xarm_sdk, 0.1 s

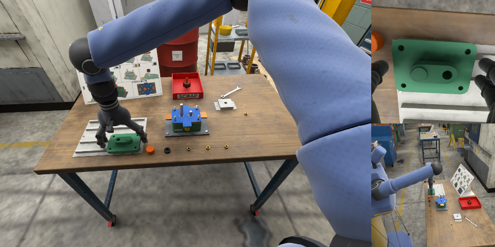R 628 133 42, 0 0 -100, 15 99 0, 143, tips 0 -83 177, 15 82 178, -15 82 178. Base. Head -12 45. Camera 137 -20 585, 69 -15 -71, -21 -98 0
arm.set_servo_cartesian([628.4, 132.9, 41.6, 179.9, -0.2, 171.6])
arm.set_gripper_position(798)
arm.move_thumb(0.0, -83.3, 176.6)
arm.move_index(15.2, 82.3, 177.9)
arm.move_middle(-15.2, 82.1, 178.0)
base.move(0.0, 0.0, 0.0)
head.move(-12.2, 44.6)

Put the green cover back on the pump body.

arm.set_servo_cartesian([627.8, 133.4, 36.5, 179.8, 0.0, 171.8])
arm.set_gripper_position(800)
arm.move_middle(-15.2, 82.2, 178.0)
